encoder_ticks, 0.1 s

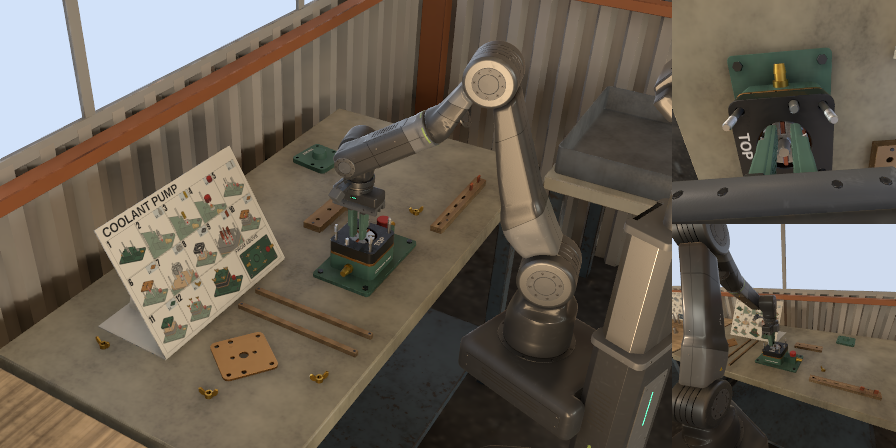R joints -29 29 94 0 58 -80, 475 153 105, 0 -1 -100, 95 32 -1, 14. Torso joints 444. Base. Camera -678 1226 1169, 63 -55 -55, -65 -76 1
1719,2374,3120,2043,2702,1143,14,444,0,0,2048

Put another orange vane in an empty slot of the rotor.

1751,2343,3108,2042,2745,1112,18,444,0,0,2048
